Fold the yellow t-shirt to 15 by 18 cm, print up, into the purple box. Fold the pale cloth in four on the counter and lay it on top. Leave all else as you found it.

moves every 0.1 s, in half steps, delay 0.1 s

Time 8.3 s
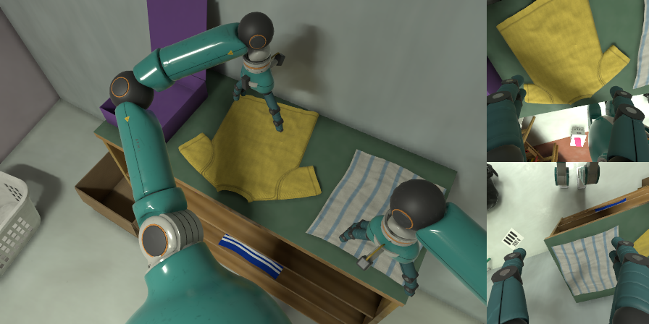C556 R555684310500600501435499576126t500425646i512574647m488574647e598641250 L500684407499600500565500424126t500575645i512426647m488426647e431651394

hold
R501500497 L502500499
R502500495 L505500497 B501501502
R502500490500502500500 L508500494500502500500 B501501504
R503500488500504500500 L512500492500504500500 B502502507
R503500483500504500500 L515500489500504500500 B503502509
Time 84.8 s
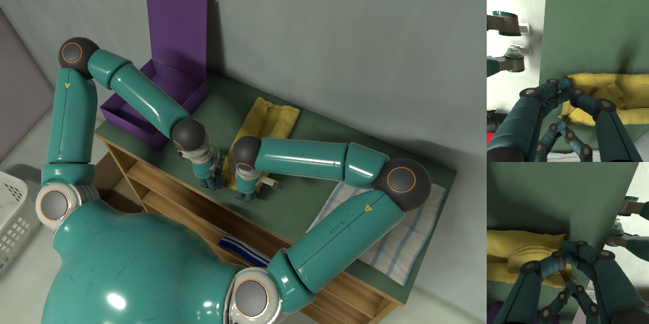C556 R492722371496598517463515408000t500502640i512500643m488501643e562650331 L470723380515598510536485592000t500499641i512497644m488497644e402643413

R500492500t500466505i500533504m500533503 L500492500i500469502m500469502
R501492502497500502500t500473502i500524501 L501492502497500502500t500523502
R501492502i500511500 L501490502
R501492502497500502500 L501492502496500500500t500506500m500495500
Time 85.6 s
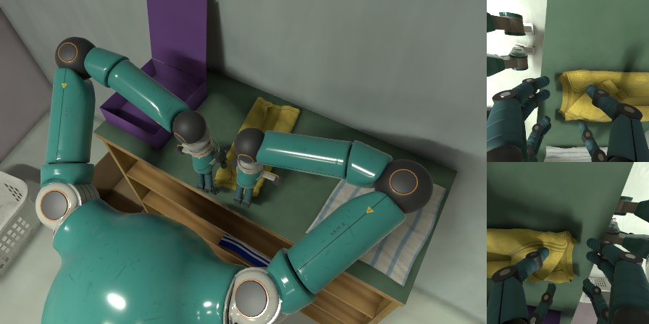C556 R492719372494599514463510408057t500462645i512536647m488536647e562650330 L471719381514599506537489592055t500537646i512464646m488464647e400643413

R502498503497500502500 L502498503497500502500
R503500505497500502500i500500501 L502500503497500502500
R503500505497500502500 L503502505496500500500
R503502505497500502500 L504502507496500500500
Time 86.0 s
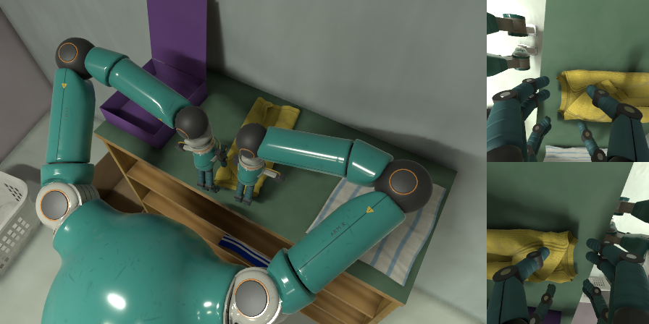C556 R493718373493599511463507408056t500463646i512536646m488536647e562650331 L471719382512599503537492593055t500537646i512464646m488464647e400644414

R503502505497500502500 L504502507497500502500
R503502505 L503502505497500502500
R500502504497500499500 L502502503
R499502503
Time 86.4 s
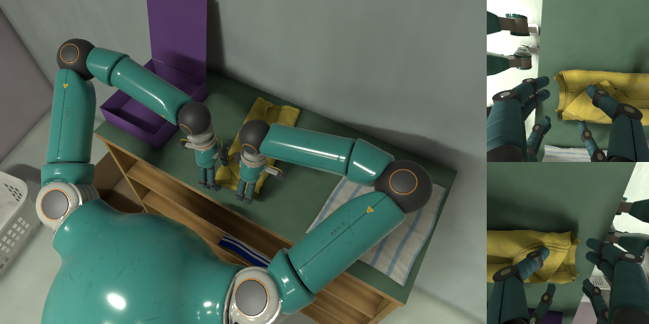C556 R494718374492599509462505407056t500463646i512536647m488536647e562651331 L472719383511599500537495593055t500537646i512464646m488464647e400645415

hold
hold
hold
R501506502498500501500 L501508502498500501500
R501514502 L501516502
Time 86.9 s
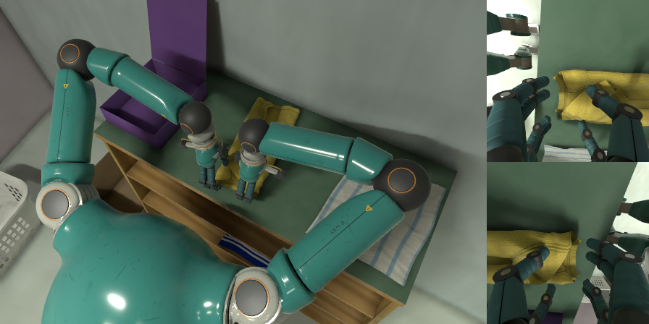C556 R493719374492599508463504407056t500463646i512536647m488536647e562651332 L472719383511599500537495593055t500537646i512464646m488464647e400645415

R499520503498500501500 L501520502498500501500
R499520503497500502500 L500518500498500501500
R499520503 L500518500
R501518502499500503500 L500520500498500501500
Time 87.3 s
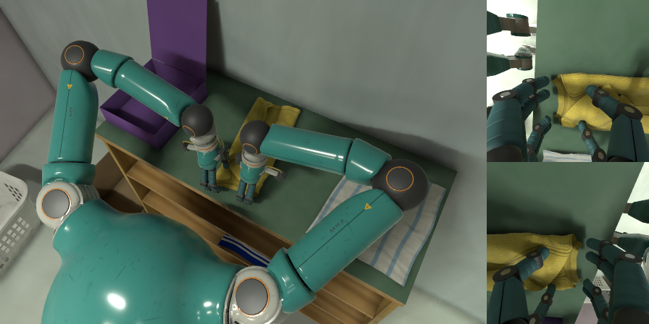C556 R493723375491599505462502407056t500463646i512536647m488536647e562654334 L472724383511599499537497593055t500537646i512464646m488464647e401647416

R500518500498500501500 L500520500497500502500
R500518500497500502500 L500518500
R498516501 L500516500
R501512502 L501512502
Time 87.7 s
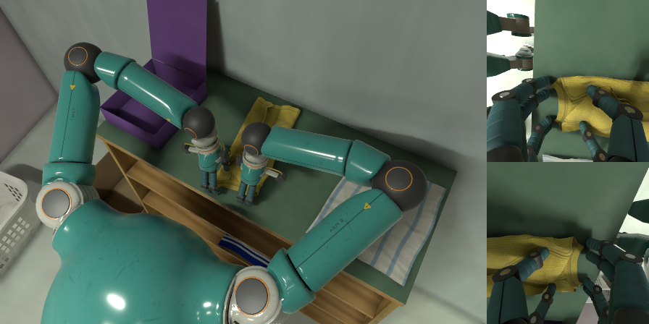C556 R493725375490599505463501407056t500462645i512536646m488536647e563655334 L472726383510599498537499593056t500537646i512465646m488464647e402649417

R501510502 L501508502
R500508500t500501500 Li500499502
R500506500 L500506500
hold
hold
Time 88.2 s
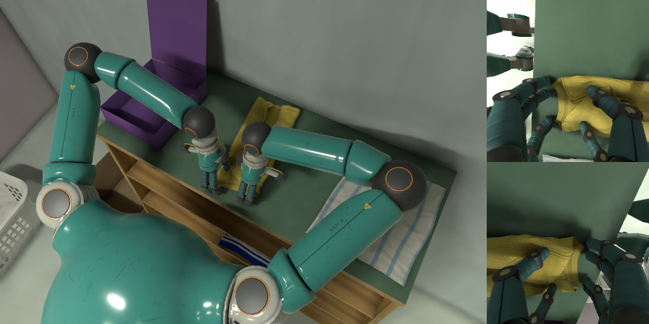C556 R493725375490599505463501407056t500463645i512536647m488536647e563655334 L472726383510600497537499593056t500538646i512465647m488464647e402649417

Li500498501
Rt500500501 L501506502t500499500
hold
Ri500499500 Li500498501
hold
Li500498501
hold
L500506500
hold
Li500497501
Rt500501500i500498500m500498500 Lt500498500i500500501m500502500
R500506500t500503500 L501506502t500497500i500502500
R501506502t500509499i500493499m500494499 L502506503t500491499i500507499m500506499
R502506503t500517496i500487497m500488497 L501506506t500483496i500514497m500512497
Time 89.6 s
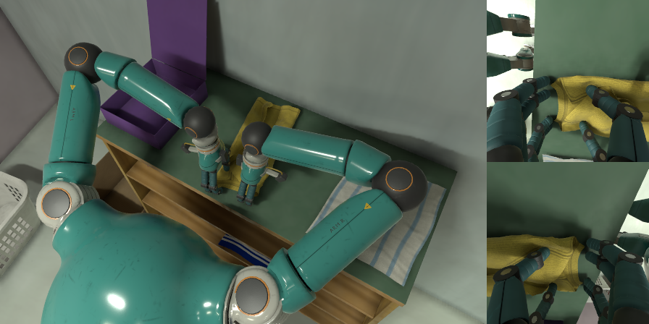C556 R493725375490599505462501407055t500464646i512536647m488535647e563655334 L472726383509600497537499593054t500536646i512465647m488465647e402649417

R502506503t500525493i500481496m500481496 L501506506t500476493i500520496m500518496
R501506502t500499501i500500501m500500501 L500504504t500502501i500500501m500500501
R501504502i500504502m500504502 L502504503t500509504i500495502m500496502
R502504503t500486505i500507503 L502504503t500514505
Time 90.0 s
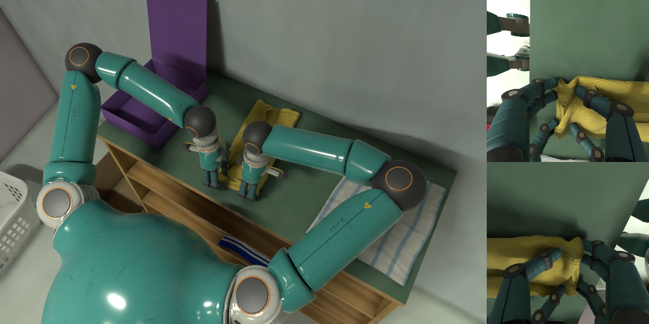C556 R494725376490599504463500407023t500482642i512522644m488521644e563656334 L472726384510599497537499593023t500519642i512479644m488478644e402649417

R503506505500500500500i500503502m500501501 L500506504t500507503i500497502m500500501
R503508505t500497502i500501501m500499500 L501508506500500500500t500503501m500500501
R503508505500500500500t500505499i500495499m500495499 L501508506t500497500i500502500m500503500
R504508507502500499500t500515496i500488497m500488497 L502508508500500500500t500488497i500509498m500509498
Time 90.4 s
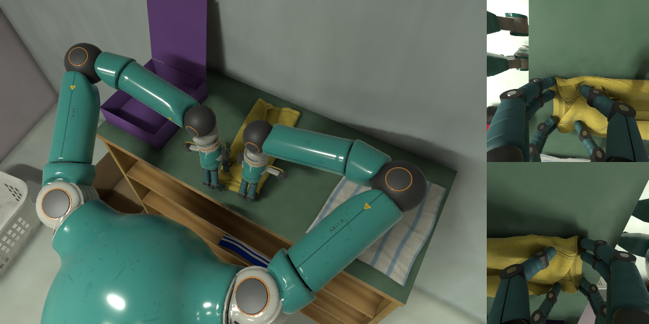C556 R494725376490599505463501407037t500473645i512527647m488527647e563656334 L473726385510599498537498593037t500527645i512474646m488473647e402649417

R504508507t500523491i500480494m500482494 L502508508502500499500t500479493i500517496m500516495
R502506503t500525489i500479493m500480493 L501506506t500473488i500523493m500521493
R502504503502500499500t500516494i500485496m500486496 L500504504502500499500t500480492
R502502503t500506499i500492498m500493499 L502502503t500490497i500511497m500510498
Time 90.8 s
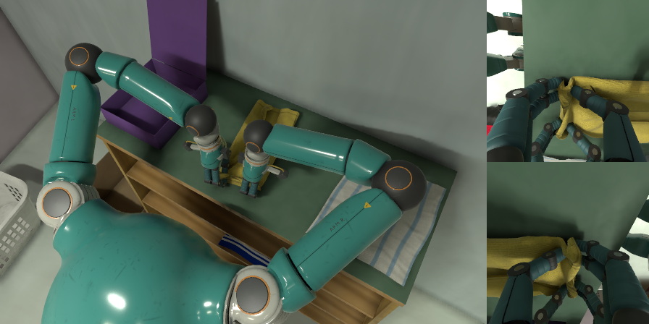C556 R495726378490599506463502407001t500493638i512512642m488511642e563656335 L473727386511599498537498593005t500509639i512487643m488487643e402650417

R502504503502500499500t500500502i500496500m500498501 L502504503502500499500t500496500i500505499m500504500
R503506505502500499500t500498503i500498501m500500502 L503504505504500500500t500500502i500503501m500502501
R503506505502500499500t500497503i500499501m500501502 L501506506t500504503i500500501m500499501
R503506505502500499500t500496503i500500501m500502501 L501508506502500499500i500500501m500499501
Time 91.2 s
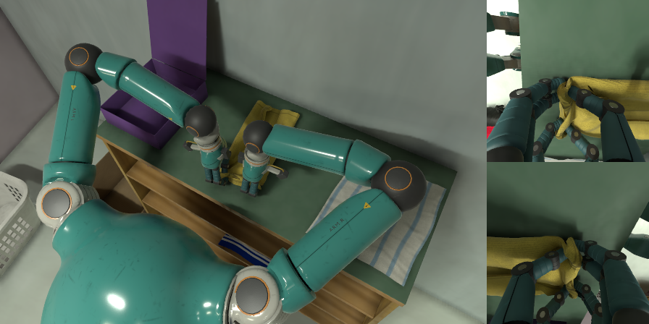C556 R495726378491599507463504407001t500493640i512512644m488510643e563656335 L473727386511599500537496593002t500507641i512488644m488488644e402650417

Rt500495503i500500501m500502501 L501508506t500503502i500500501
R502508503502500499500t500495503m500503502 Lt500504502i500499502m500499501
Ri500501502 L500506504t500504502m500498501
R503508505t500495502 Lt500504502i500499502
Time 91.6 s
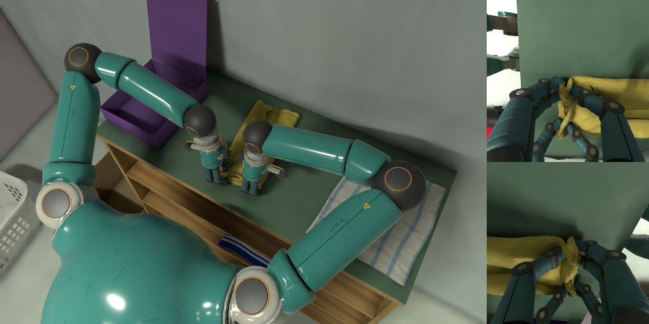C556 R495725378492599509463505407005t500491643i512513645m488512645e563656334 L473726387512599501537495593006t500510643i512487644m488486645e402649417

hold
Li500498501
Rm500502500 Lt500503501
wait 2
Rt500498502
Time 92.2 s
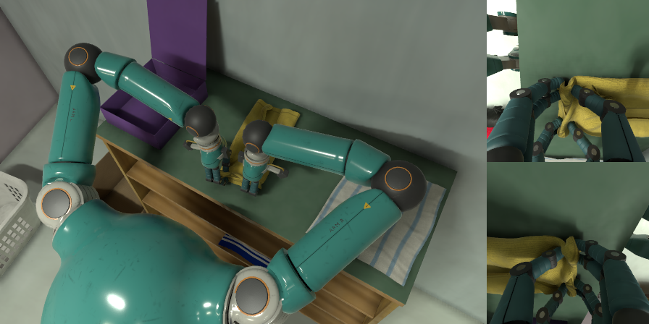C556 R495725379492599509463505407009t500487644i512514645m488513646e563656334 L473726387512599501537495593010t500513644i512486645m488485646e402649417

hold
Lm500499501
Ri500500501
R501510502t500497501
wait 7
Ri500501501
hold
R502508503t500502500i500498500m500498500 Lt500497500i500503500m500503499
Rt500508497i500493498m500493498 L499506503502500499500t500488495i500510497m500511496
R501506502502502499500t500516492i500486495m500486495 Lt500479489i500517493m500518492
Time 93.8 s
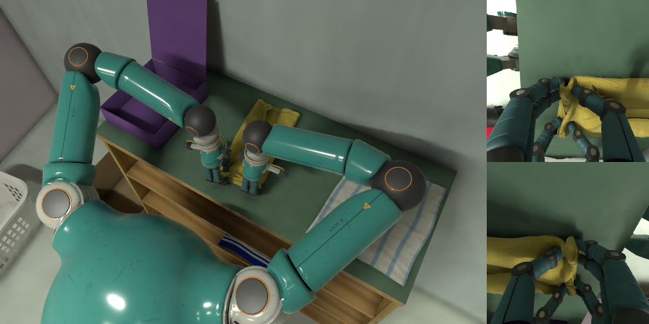C556 R495725379492599509463505407006t500489644i512513645m488512645e563656334 L473726387512599502537494593005t500510643i512488645m488488645e401649417

Rt500524486i500479491m500480491 Lt500476487i500519492m500520491
Ri500480491 L500504500503500501500i500518492
Rt500520488m500484492
R500502500502500499500t500520488i500481491m500484492 Li500518492m500517492
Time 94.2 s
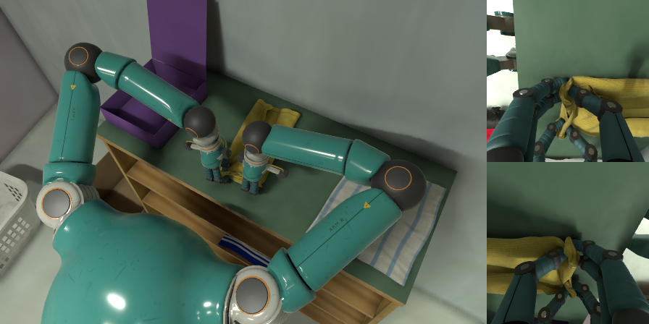C556 R495725379492599510462506408000t500494642i512510645m488507644e563656334 L474726387512599503537492593000t500507642i512491644m488491644e402649417

R500504500 L500506500
hold
Lt500479487
L500504500
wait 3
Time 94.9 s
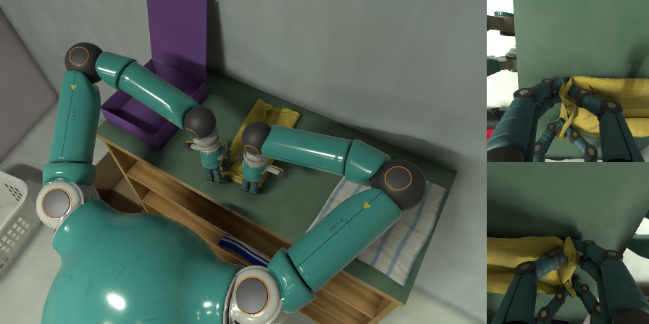C556 R495725379493599511462507408000t500494641i512510645m488507644e562656334 L474726387512599503537492593000t500507642i512491644m488491644e402649417

R501500497 L499500498
R500496496 L497496495
R499490494498500501500 L496490493497500499500
R497484490i500481491m500484492 L495484491
R497480490t500515492i500485494m500488495 L495480491t500481489i500516493m500516493
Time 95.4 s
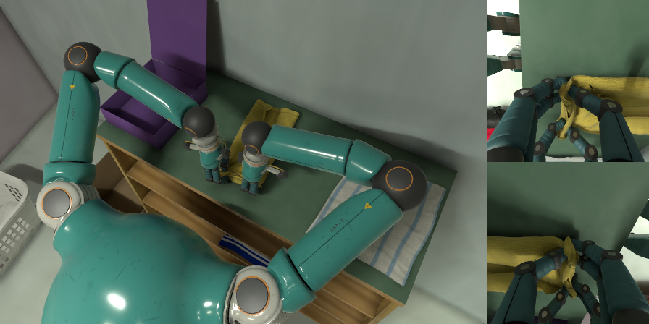C556 R495723378492599510462506408000t500495641i512510645m488507644e563655334 L473725386512599502537493593000t500507642i512491644m488491644e401648416

R497478490498498501500t500510496i500489496m500492497 L496478489498500501500t500486493i500512495m500511495
R497476490t500506498i500493498m500495499 L496474489t500492497i500507498m500507498
R497474490i500492497m500495498 L497474490498500501500t500493497i500506498m500505498
R497472490498500501500t500507497i500491497m500494498 L495472491498500501500t500492497m500506498
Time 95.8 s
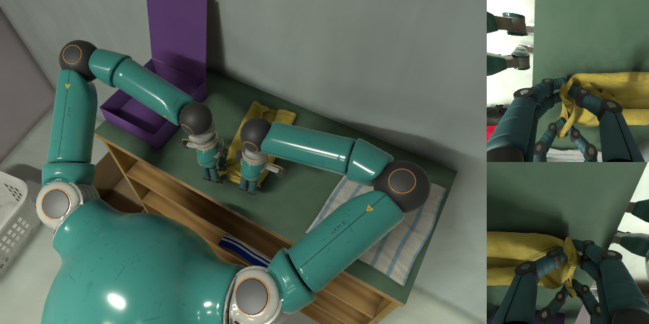C556 R494718375492599509463505407000t500494643i512510646m488507645e563653332 L472719384512599501537494593000t500508643i512491645m488491645e400646415

R497470490t500508497 L495470491497500502500i500507497
R497470490496500500500 L497468490496500500500
R496470489496500500500i500490496m500493497 L496470489496500500500t500491496i500508497
R495468491497500502500t500509496e495482491 L495470491497500502500m500507497
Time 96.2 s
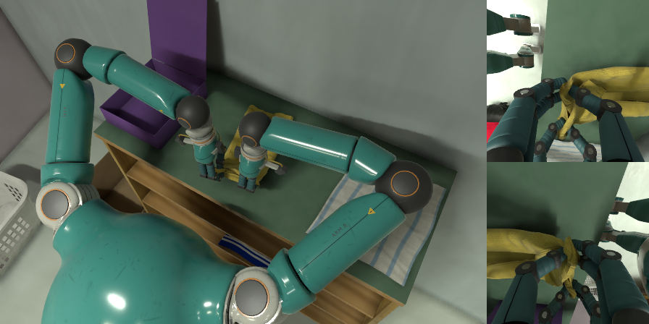C556 R493712373491599507463503407000t500494643i512510646m488507645e562650331 L471713382512599499537497593000t500508643i512491645m488490645e398644414

R498468492497500502500 L496468493497500502500
R499470494497500502500 L497468495497500502500
R498470497497500502500 L497468495497500502500
R500470500496500500500 L499470498497500502500
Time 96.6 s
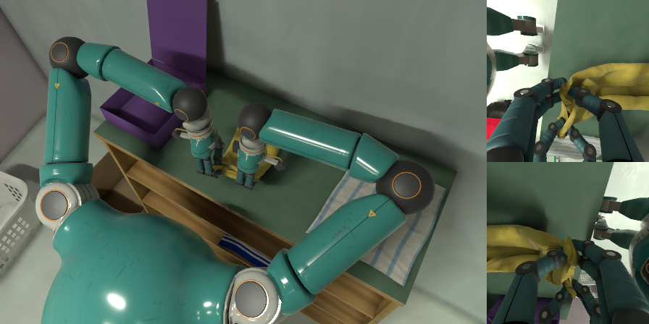C556 R493706372490599505463501407000t500494643i512510646m488507645e562648329 L471707380510599497537499593000t500507643i512491645m488490645e397642413

R500470500 L500472500497500502500e498488492
R500474500497500502500 L500474500e496488493
R501476502 L501474502498500501500e495492496
R502478503498500501500 L502478503497500499500e495494496
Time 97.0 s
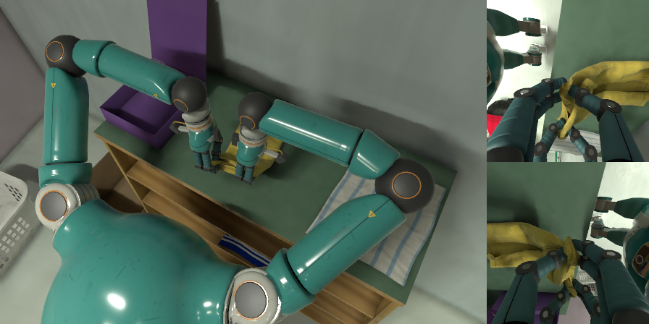C556 R493699372489599502463498407000t500494643i512510646m488507645e561646329 L471700380509599494537502593000t500507643i512491645m488490645e397639412

R502480503497500499500 L499480503497500502500
R501484502 L499484503
R501488502498500501500 L501488502
R501494502 L501492502
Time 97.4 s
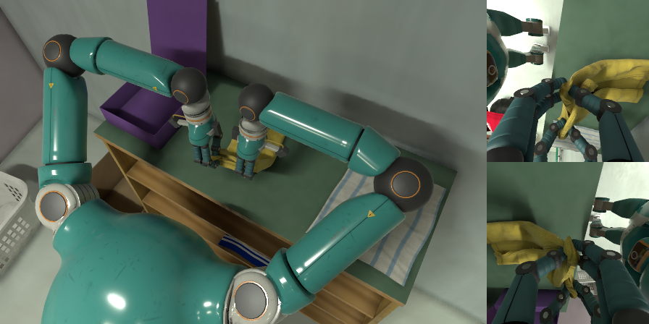C556 R493695372489599501463496407000t500494643i512510646m488507645e560645329 L471697381508599493537504593000t500507643i512490645m488490645e396638411

hold
R500500500
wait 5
R502500503 L502500503497500499500
R503500510498500501500 L503502510496500500500
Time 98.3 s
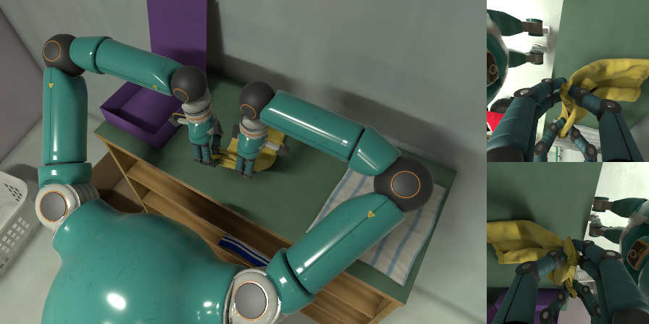C556 R493695372488599500463496407000t500494643i512510646m488507645e560645329 L471696381508599493537503593000t500507643i512490645m488490645e396638411

R506502515496500500500 L504502516497500502500
R507502517494500501500 L505500518497500502500
R505502518495500503500e494500510 L507500517495500503500
R506502519495500503500 L508502518495500503500
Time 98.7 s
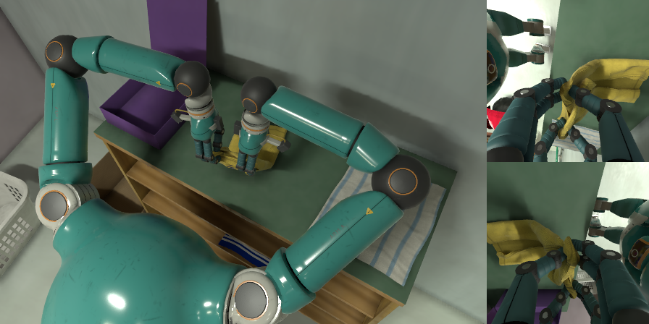C556 R494695375488599498463493407000t500494643i512510646m488507645e560646331 L472696384508599490537506593000t500507643i512490645m488490645e397640412

R507500521494500501500 L507502521494500501500
R508504523492500502500 L508504523492500502500
R509504525492500502500 L509504525492500502500
R509504525492500502500 L510504526493500504500
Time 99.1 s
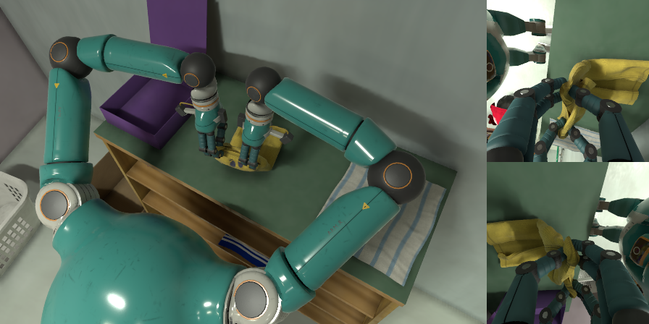C556 R495696380486599492463487408000t500494643i512510646m488507645e558647335 L473697388506599484537513592000t500507643i512490645m488490645e398643414

R509504525492500502500 L510504526493502504500
R510504526493500504500 L510506526492500502500
R511504528493500504500 L509506529490500503500
R511506528492500502500 L509506529491500505500
